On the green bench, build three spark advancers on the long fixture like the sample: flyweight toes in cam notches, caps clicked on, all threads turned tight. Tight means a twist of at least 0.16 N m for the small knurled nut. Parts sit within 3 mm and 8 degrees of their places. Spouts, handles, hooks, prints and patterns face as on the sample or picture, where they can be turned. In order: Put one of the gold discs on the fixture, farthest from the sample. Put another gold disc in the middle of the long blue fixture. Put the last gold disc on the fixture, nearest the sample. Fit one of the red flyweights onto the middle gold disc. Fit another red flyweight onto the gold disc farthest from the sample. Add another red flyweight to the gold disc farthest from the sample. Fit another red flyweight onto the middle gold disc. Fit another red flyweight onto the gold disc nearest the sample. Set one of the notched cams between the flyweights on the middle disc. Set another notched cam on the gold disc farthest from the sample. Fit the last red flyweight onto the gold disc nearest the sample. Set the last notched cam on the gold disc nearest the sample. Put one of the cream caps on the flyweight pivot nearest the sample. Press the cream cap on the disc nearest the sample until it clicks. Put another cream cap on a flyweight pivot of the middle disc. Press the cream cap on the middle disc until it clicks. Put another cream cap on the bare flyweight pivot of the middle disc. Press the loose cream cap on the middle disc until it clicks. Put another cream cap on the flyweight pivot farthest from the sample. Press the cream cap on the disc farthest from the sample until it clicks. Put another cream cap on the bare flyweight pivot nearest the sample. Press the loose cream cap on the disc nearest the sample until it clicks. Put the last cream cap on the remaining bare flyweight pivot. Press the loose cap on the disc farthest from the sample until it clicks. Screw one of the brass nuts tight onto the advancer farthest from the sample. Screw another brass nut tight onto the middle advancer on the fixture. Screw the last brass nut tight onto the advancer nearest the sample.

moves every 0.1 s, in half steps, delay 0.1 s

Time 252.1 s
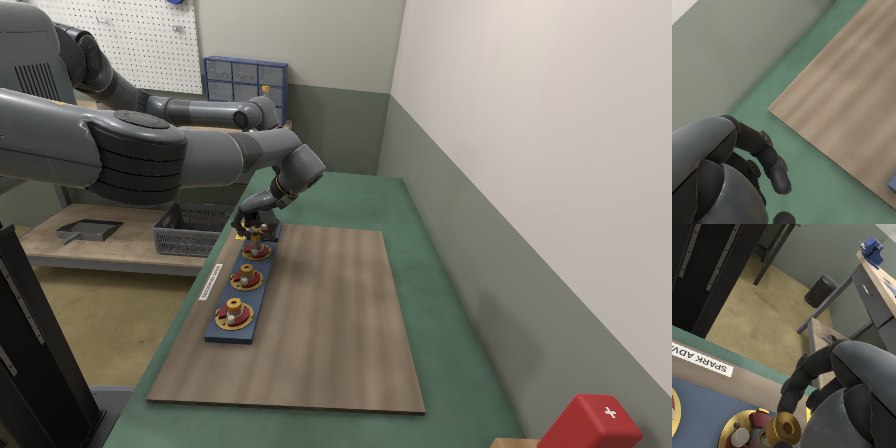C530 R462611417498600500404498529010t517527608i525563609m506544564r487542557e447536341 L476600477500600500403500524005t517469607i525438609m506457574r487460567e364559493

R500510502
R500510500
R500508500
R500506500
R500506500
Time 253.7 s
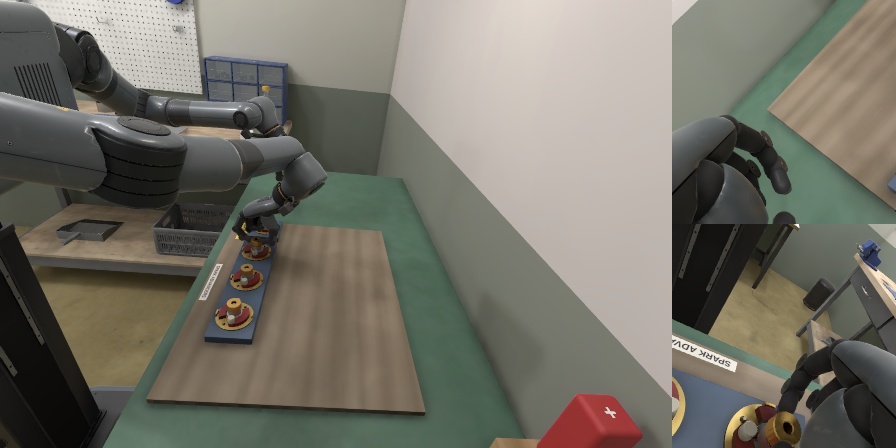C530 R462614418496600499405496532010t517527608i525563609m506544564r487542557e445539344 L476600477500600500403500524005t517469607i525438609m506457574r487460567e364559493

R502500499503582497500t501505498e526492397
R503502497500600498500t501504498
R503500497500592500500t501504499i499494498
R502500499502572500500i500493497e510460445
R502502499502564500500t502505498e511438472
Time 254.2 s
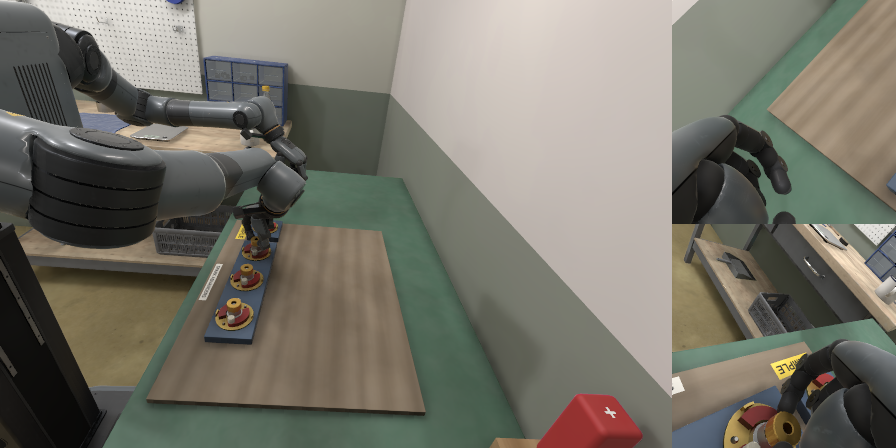C530 R462614417498600502454498589011t516527608i525563609m506545563r486543556e450535320 L476600477500600500403500524005t517469607i525438609m506457574r487460567e364559493

R502502499500560500500t502504498
R500500498500552500500t502505498e505452495
R499500498502546500500
R498502500502546500500e490554458
R499502498500546500500
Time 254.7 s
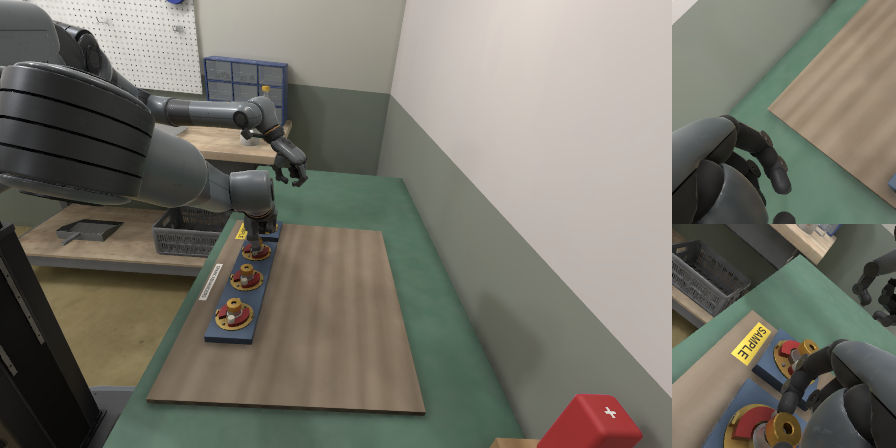C530 R463614417500600502502498600010t516527608i525563609m506545563r486543556e452523314 L476600477500600500403500524005t517469607i525438609m506457574r487460567e364559493

R499500498500548500500e473596458
R500502498500552500500
R500500498500550498500
R500500498500530498500
hold
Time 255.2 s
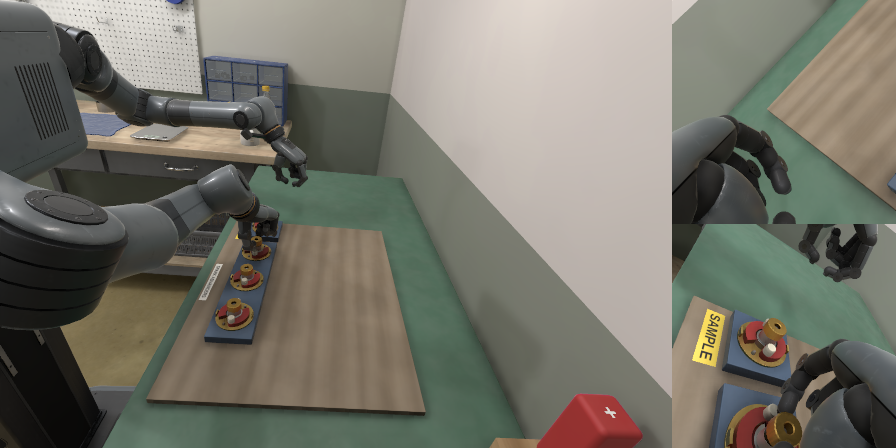C530 R462614417501600503544497590010t516528608i525563609m506545563r486543556e446544305 L476600477500600500403500524005t517469607i525438609m506457574r487460567e364559493

hold
R500500500
R498500501500500500500t501502500i500497499
R498498501t500499500i500501500
R498496501
R500492502t500498500i500502500
R500488502500500500500t500497500i500502500
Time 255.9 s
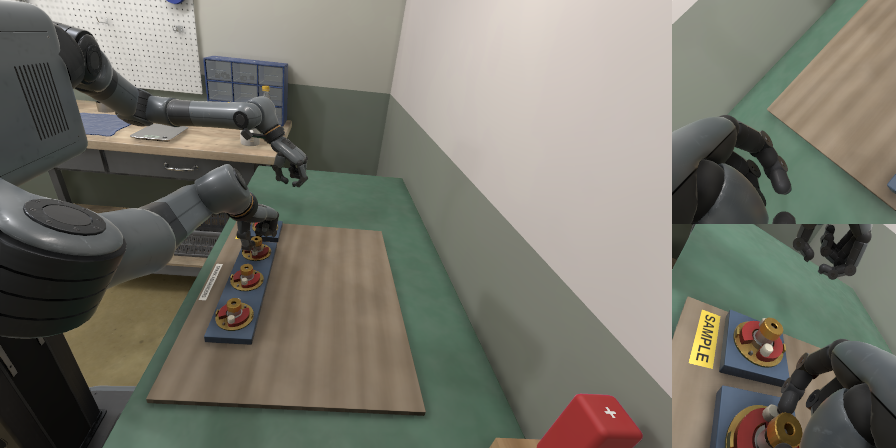C530 R462614417500600503545497589012t516526608i526565609m506545563r486543556e445546305 L476600477500600500403500524005t517469607i525438609m506457574r487460567e364559493

R500492506498500501500t500496500i500503500
R499498514494498500500t501498500i501503500m500499502r500499502
R491500520496484501500t501500500m500499505r500499505
R483502525498470500500m500500506r500499505
R485504535500464500500t502503499i500501500m500500505r500499505
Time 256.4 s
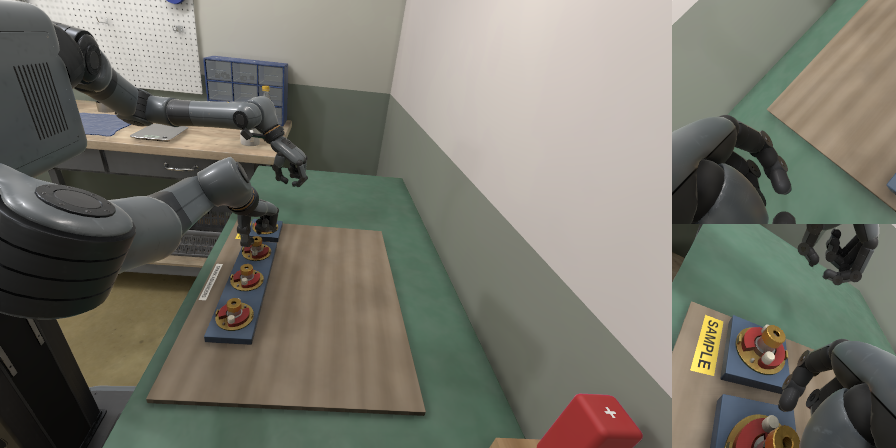C530 R461612419500600500541500591019t515521609i526568609m506544565r487542558e446543308 L476600476500600500403500524005t517469607i525438609m506457574r487460567e364559493

R496502540500464500500t502504498
R515500533500462500500t500504498
R525502517500462500500t500503498
R530502497500464500500t498502499
R525504482500464500500
